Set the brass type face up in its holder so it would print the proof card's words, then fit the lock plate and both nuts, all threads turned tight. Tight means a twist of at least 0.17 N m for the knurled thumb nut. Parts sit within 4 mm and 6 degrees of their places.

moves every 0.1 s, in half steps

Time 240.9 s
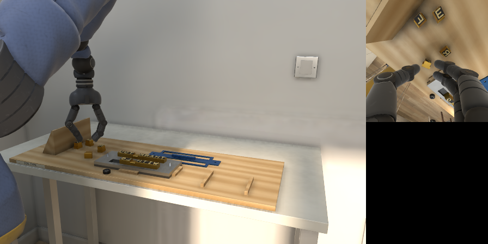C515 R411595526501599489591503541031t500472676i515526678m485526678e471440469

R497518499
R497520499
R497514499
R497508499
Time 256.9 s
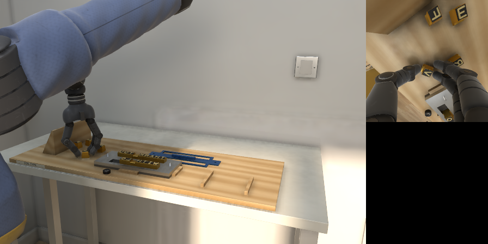C515 R407607524506600501583494555028t500474676i515524678m485525679e490474480

hold
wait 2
Rt500504500i500496500m500494499
hold
Rt500505500i500496500m500494500
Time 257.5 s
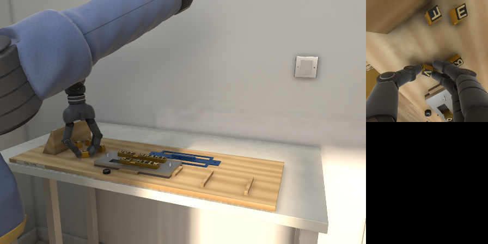C515 R408607524506600501583494555023t500476676i515522678m485522678e491474480

Rt500504500i500496500m500495500
Rt500504500i500496500m500495500
Rt500499500i500496500m500500499
Ri500496500m500500499
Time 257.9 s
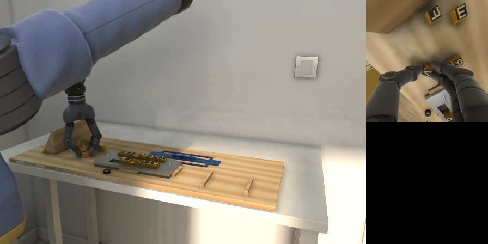C515 R408607524506600501583494555016t500480677i515518678m485519679e491474480

Ri500496500
Ri500496500
Ri500495500
Ri500495500
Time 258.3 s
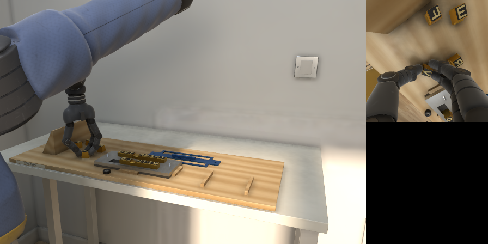C515 R408607524506600501583494555015t500478677i515513678m485519678e491474480

Ri500495500
Rt500501500i500500499
Rt500504499i500499499m500497499
Rt500505498i500499499
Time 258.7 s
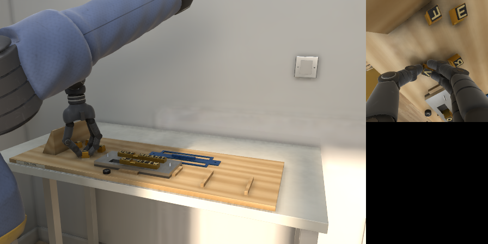C515 R408607524506600501583494555012t500479676i515509677m485519678e491474480

Rm500496499
hold
R497498499
hold
R497496499
R497488499
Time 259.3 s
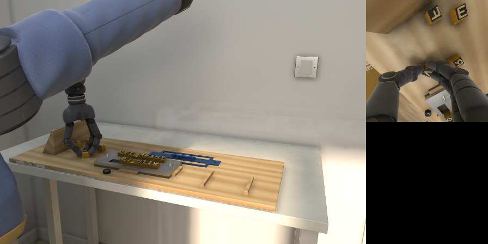C515 R408607524506600501583494555010t500481676i515508677m485519678e491474480

R497476499500502500500m500495499
R498460497500510500500
R500450496502520499500
R506456494501536497500e504478486
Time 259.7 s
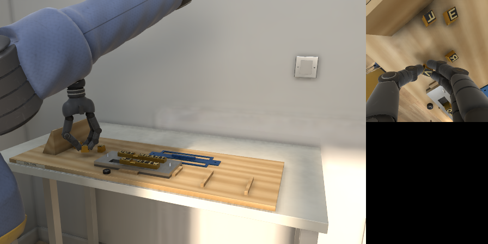C515 R408600524506600501587494549010t500481676i515508677m485519678e492470478

R509472492499552498500e495470487
R511486491499568498500e493468488
R515494489499580498500e505492493
R515498487499586498500e523518496
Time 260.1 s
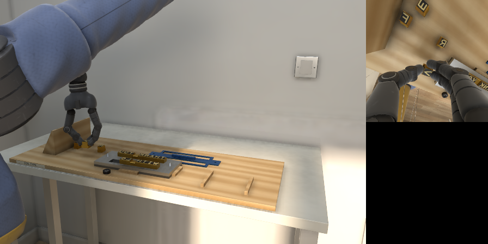C515 R411597522507600497600493503010t500481676i515508677m485519678e491465475

R518498487499586498500e518506492
R518498487499588498500e513490486
R517498486499588498500e523504487
R517496486499588498500e539524487
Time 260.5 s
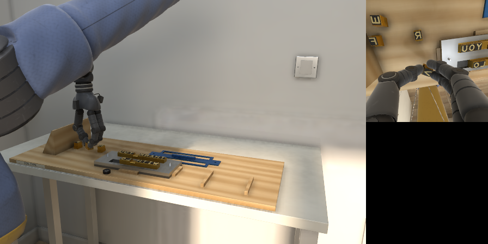C515 R415597519505600492581492442010t500481676i515508677m485519678e496466473

R517498486497588499500e545534486
R519500485497588499500e547536482
R518498487497588499500e550534478
R517496486498588501500e552536475
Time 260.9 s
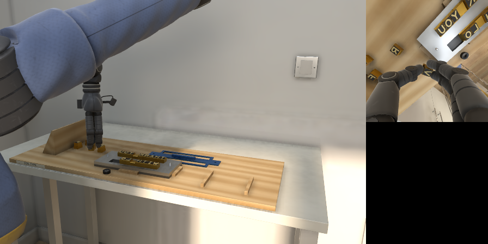C515 R419597516500599489537490408010t500481676i515508677m485519678e505472469

R517498486498588501500e555536471
R517498486498586501500
R517498486498588501500
R519498485498588501500
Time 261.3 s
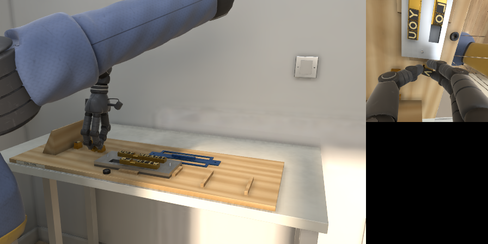C515 R423597514492599491473489404010t500481676i515508677m485519678e517480462

R519498485498588501500e552532461
R516498484499588503500e548528459
R516498484499588503500e547528457
R516498484499588503500e543528459
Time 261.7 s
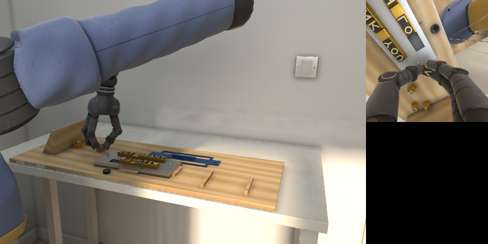C515 R428597510486599498416487447010t500481676i515508677m485519678e527485453

R516498484501588502500e538526462
R517498486501588502500t500502500i500499500m500495498e533522465
R516498484501588502500e528516468
R516496484501588502500e522512474
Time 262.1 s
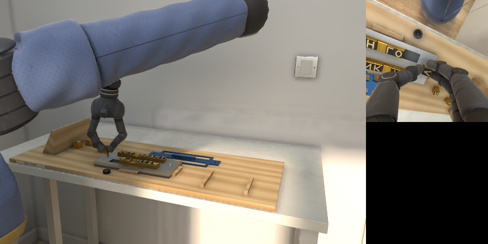C515 R432597507486599507401486509010t500480676i515507677m485518678e534489446

R516496484501588502500e516508479
R516498484503588501500e509506488
R514498485503588501500e503500494
R513498486503588501500e498498501
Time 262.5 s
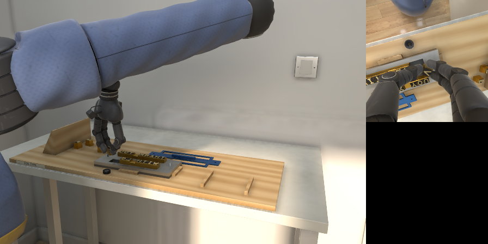C515 R436597505493599516428484567010t500480676i515507677m485518678e536490444

R514496485502586499500e491486508
R514496488502580499500e474446508
R510498490502570499500e462412506
R507502492502554499500e469436506
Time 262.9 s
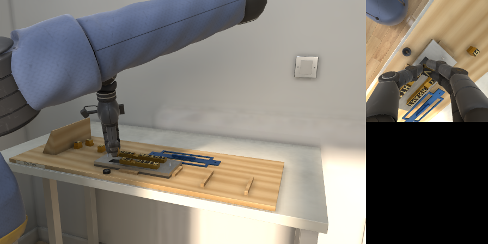C515 R440597502503598518477483596010t500480676i515507677m485518678e530479446

R505506493502538499500e486480508
R504514495500520500500
R501514497500508500500
hold
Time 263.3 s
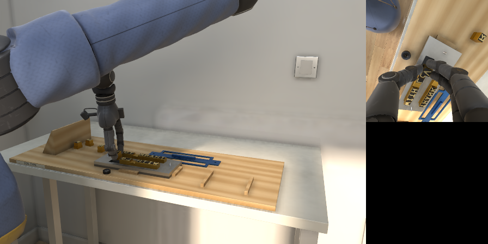C515 R441600501506598518495483598010t500480676i515507677m485518678e528477448

hold
hold
R497498499
hold
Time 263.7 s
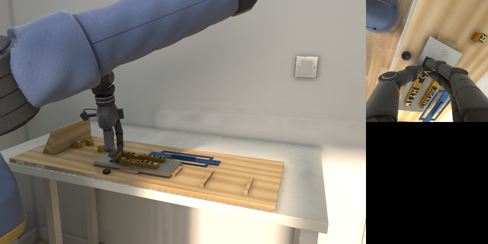C515 R441600501506598518495483598010t500480676i515507677m485518678e528477448

R498502501498500501500
R498506501
R498508501
R497506499
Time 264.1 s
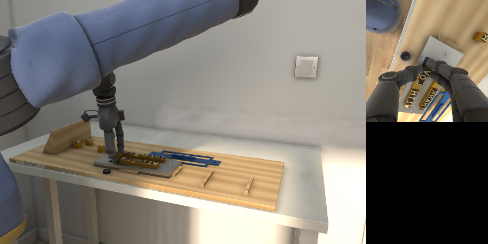C515 R441602501506598517495483599010t500480676i515507677m485518678e528478449

R496502498
R495500496498500501500
R496500498494500501500
R498502501489500504500
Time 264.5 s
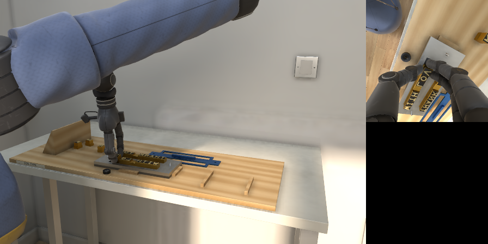C515 R441603501505599515495485599010t500480676i515507677m485518678e528479449

R499502503487500505500
R501502502487500505500
R503502501490500503500t500504499i500499500m500495498
R503502501494500501500t500503499
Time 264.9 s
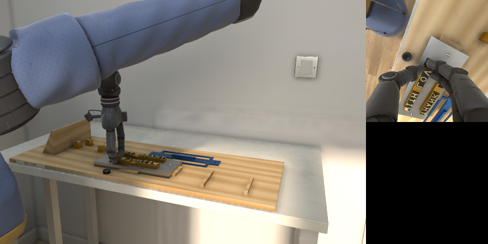C515 R441604502502600506496494600010t500481676i515507677m485518678e529481449

Rm500494498
hold
hold
Rt500501500m500497499
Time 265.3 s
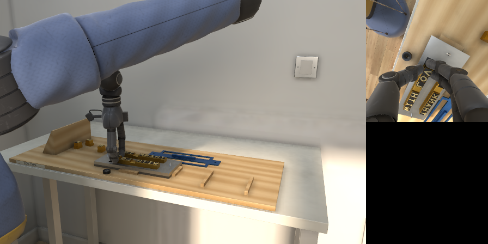C515 R442604502501600505496496600009t500481676i515506677m485518678e529481449

Rt500500501m500499500
Rt500498500i500502500m500502500
Rt500497500i500503500m500503500
R499492498t500495500i500505500m500503499
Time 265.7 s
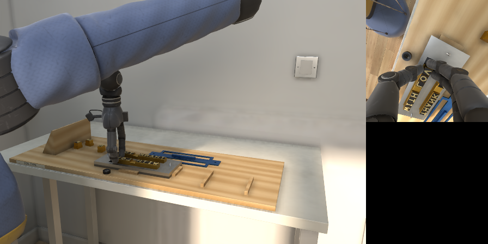C515 R442604502501600504496496600012t500480676i515508677m485521678e529481449

R497480499500496500500t500490501i500513501m500507500
R492466507500486500500i500516501m500505500e493474492
R486462515500476500500t500497500i500514501e479448496
R478472526500460500500e468442505
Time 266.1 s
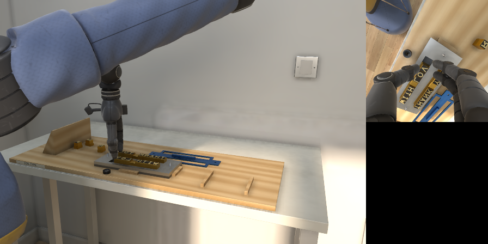C515 R440598504501600505483496598031t500472677i515524678m485526678e527475448

R474486536500444500500e470466515
R470494545500430500500e473490525
R464496550502420499500e472496532
R461496552502414499500e474508536
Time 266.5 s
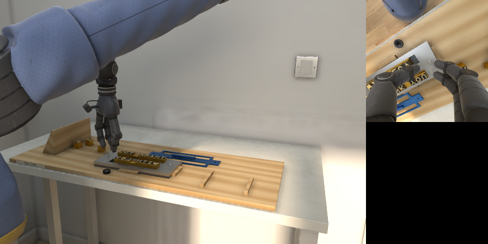C515 R434597514498600505435495575031t500472676i515526678m485527678e520469453

R462498554500412500500e475516537
R462498554500412500500e470510536
R460498555501412502500e463496535
R460498555501414502500e455488535
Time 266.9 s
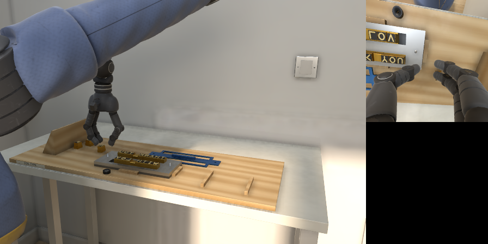C515 R426597526495600502402495520031t500472676i515526678m485527678e512470462

R460496555501414502500
R462496554502412499500
R462496554503412501500e443486537
R460498555501414502500e436482537
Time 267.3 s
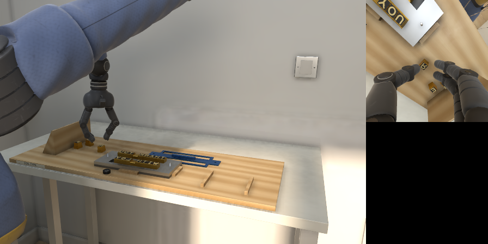C515 R418597537494600499410494457031t500472676i515526678m485527678e500466470

R460496555500414500500
R460496555502412499500
R461496552503414501500
R465496548501422502500e426482531
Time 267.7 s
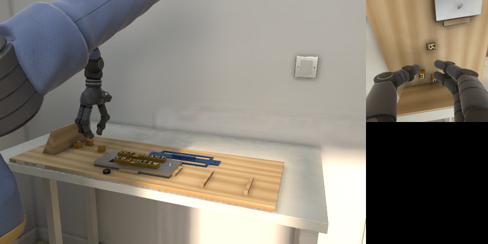C515 R410597548495600496447494415031t500472676i515526678m485527678e484462478

R471498542500432500500
R475504533502448499500
R481510523502464499500
R490514510502480499500
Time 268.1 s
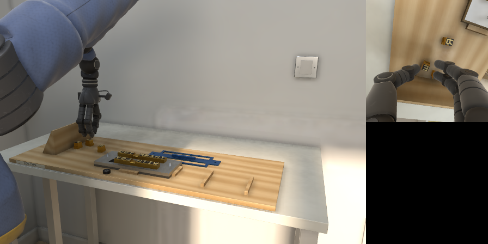C515 R405599556497600494487493401031t500472676i515526678m485527678e471459483

R495514503
R497508499501498502500
hold
hold
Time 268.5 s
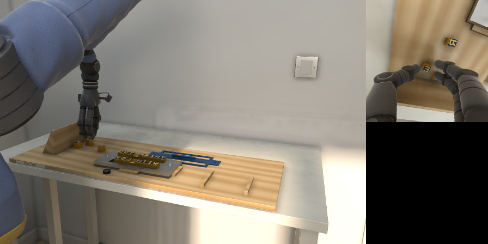C515 R405600556496600494489494401031t500472676i515526678m485527678e470460484

hold
R496512498t500501500i500499500m500499500
R496524498t500504499i500496499m500497499
R496528498t500501500i500499500m500499500
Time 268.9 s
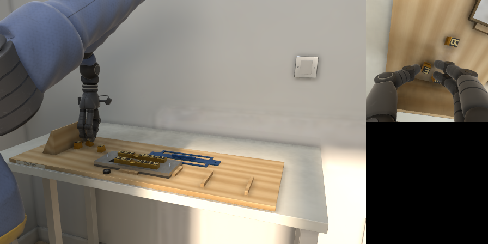C515 R405604556496600494489494401028t500474676i515524678m485525678e471462484

R497522499t500503499i500497499m500497499
R497518499t500500501i500499500m500500501
R497512499t500503500i500497500m500498500
Rt500499501i500501501m500500501
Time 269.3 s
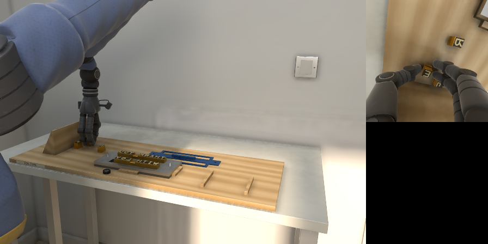C515 R405608556496600494488494401026t500475676i515523677m485524678e471465486

R499500498
hold
hold
Rt500505500i500495500m500495500
R497498499501502497500m500494500
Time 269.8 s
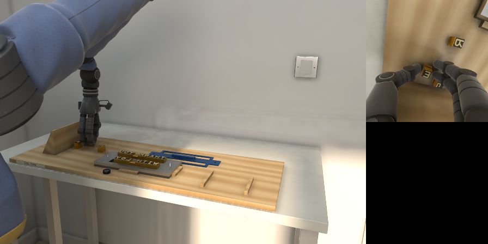C515 R405608556496600494488494401025t500476677i515523678m485523678e471465486

Rt500505500i500494500m500494500
R497496499500500500500t500505500i500494500m500494500
R497496499t500505500i500495500m500494500
Rt500501500i500494500m500499500
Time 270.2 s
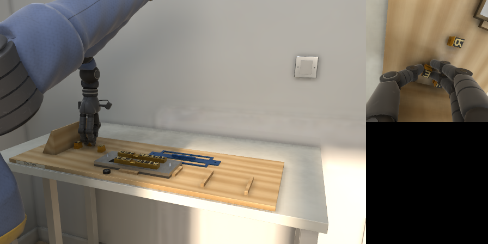C515 R405608556497600494488494401013t500481677i515516678m485518679e471465486

Ri500494500m500499499
Ri500494500
Ri500494500m500499499
Rt500505499i500499499m500495499
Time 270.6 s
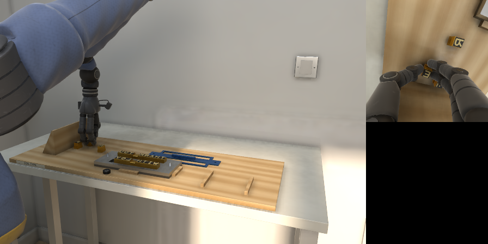C515 R405608556497600494488494401010t500481677i515509679m485518679e471465486

Rt500508497i500498498m500493498
Rm500493498
Ri500498499m500492497
Rm500491497
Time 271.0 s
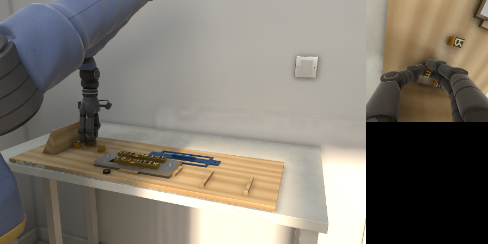C515 R405608556497600494488494401007t500483676i515507677m485518679e471465486

hold
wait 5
R497488499
R497476499500496500500e493484495
R499458498500488500500
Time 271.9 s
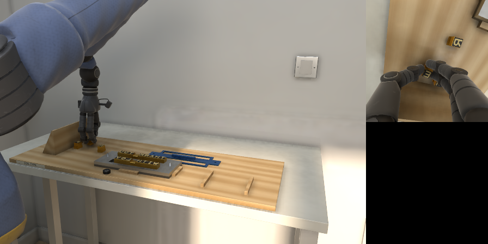C515 R405606556497600494488494401006t500483676i515506676m485518679e470463485

R500446496500478500500
R503454494500464500500
R505472493499446498500
R506486494499430498500
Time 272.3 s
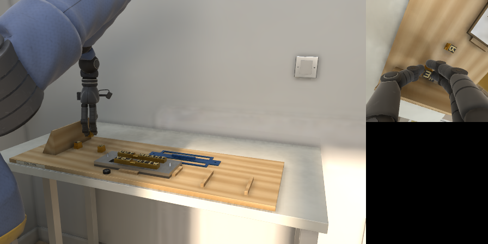C515 R406598555498600494509494401006t500483676i515506676m485518679e467455482

R506492494500418500500e457464493
R508496491500412500500e453462490
R510496490499410498500
R510496490499412498500
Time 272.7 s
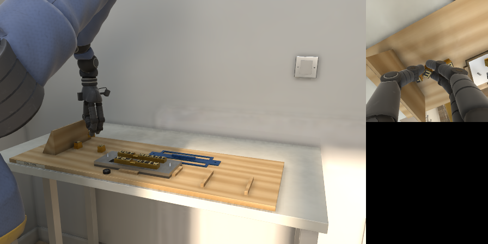C515 R408597553503600494571494430006t500483676i515506676m485518679e457446479

R508498491500414500500
R507506492500424500500e500500500
R505516493500438500500e535532512
R507528496500456500500e547550521
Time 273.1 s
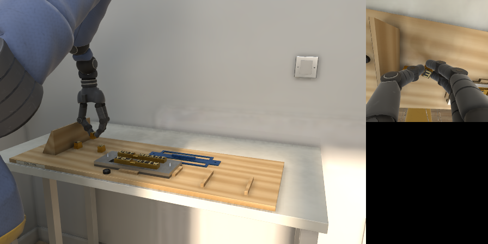C515 R410599552506600497597494479006t500483676i515506676m485518679e457445478

R505536497500472500500e537552525
R498532497e526546522
R494520497500496500500e516536516
R495506499e508522509
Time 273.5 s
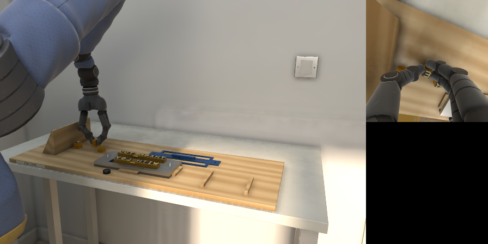C515 R411606551506600497599494491006t500483676i515506676m485518679e463453482

R497500499e503510505
Re501510506
R499498498
hold
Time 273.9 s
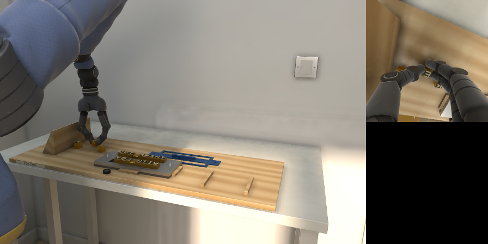C515 R411606551505600497599494492006t500483676i515506676m485518679e464454482

hold
R497502499
R497508499499498498500
R498508501
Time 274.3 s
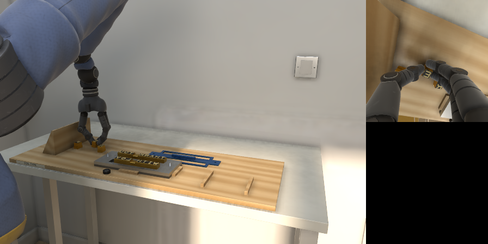C515 R411607551506600497600494492006t500483676i515506676m485518679e464455483

R498504501
R497500499
hold
hold
hold
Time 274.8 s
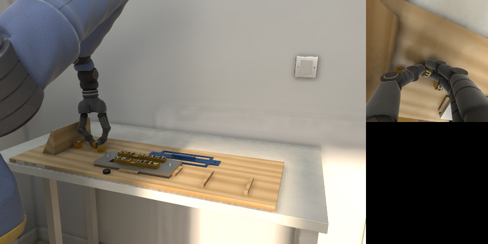C515 R411608551506600497600494492006t500483676i515506676m485518679e463455483

Rt500502499m500495498
Rt500500499m500499500
Rt500499500i500502500m500502500
Rt500498500i500503500m500503500
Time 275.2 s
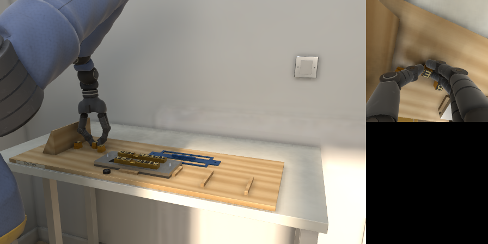C515 R411608551506600497600494492008t500482676i515506676m485519679e463455483

R497488499t500497500i500505500m500504500
R497476499t500492500i500513501m500507500
R497460499t500492500i500516501m500507499
R498450497500506500500i500514501m500504499
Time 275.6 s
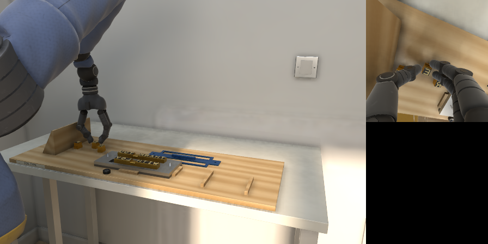C515 R411603551506600497600494492024t500475676i515518677m485525679e463453482

R496456498502518499500i500508501
R497470499502532499500
R497486499500550500500
R496496500500566500500i500501500e523526508
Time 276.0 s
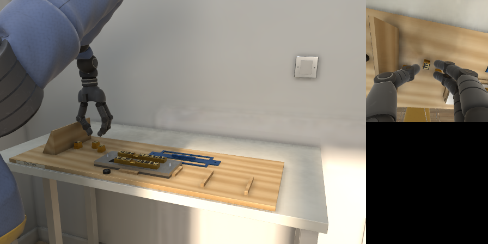C515 R411597551505600497595494469031t500472676i515526678m485527678e467451480

R497500499502576499500
R496498498502584499500
R495498496502588499500
R496498498502588499500e529540511
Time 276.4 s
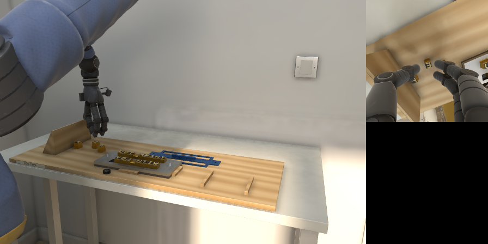C515 R411597551503600495567494426032t500472676i515526678m485527678e474458481

R496500498501588497500
R496500498501588497500
R496498498501588497500
R496498498500588500500e526538506
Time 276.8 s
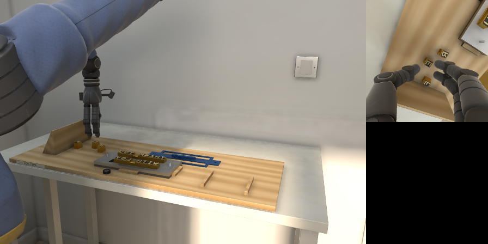C515 R411597551501600494499494400032t500472676i515526678m485527678e480466482

R496498498500586500500
R496498498499582498500
R496498498499572498500
R496502498499558498500
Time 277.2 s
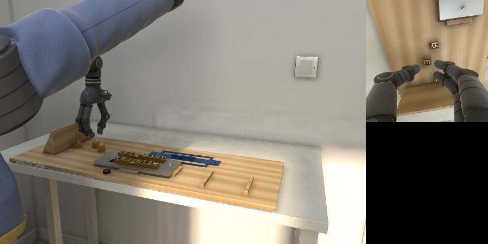C515 R410597551498600494443494418032t500472676i515526678m485527678e486473482

R497506499499540498500
R497510499499524498500
R497514499500510500500
R497514499
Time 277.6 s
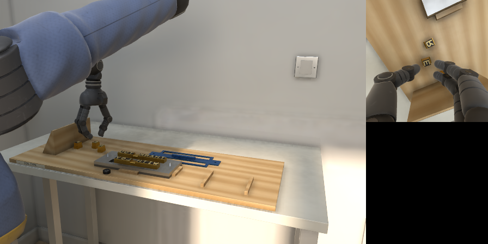C515 R410599551497600494427494432032t500472676i515526678m485527678e488477483

hold
hold
R496498498
hold
